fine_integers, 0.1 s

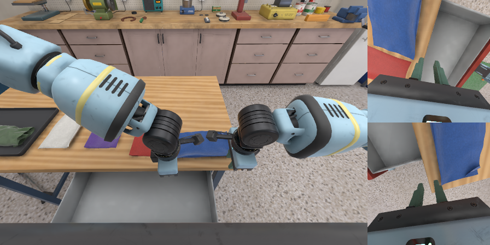R 385 -159 918, 10 -1 -99, 99 -1 10, 26. L 369 42 914, 9 0 -100, -99 -7 -9, 26. Base. Head 0 49. Camera 168 0 1358, 66 0 -75, 0 -100 0
38531,-15900,91803,21737,21528,992,2644,36921,4210,91448,-22552,20971,-1015,2585,0,0,0,-12,8491

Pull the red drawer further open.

38534,-15893,91790,21737,21526,988,2644,35978,4207,91364,-23643,19853,-965,2435,0,13,-1,-5,8487
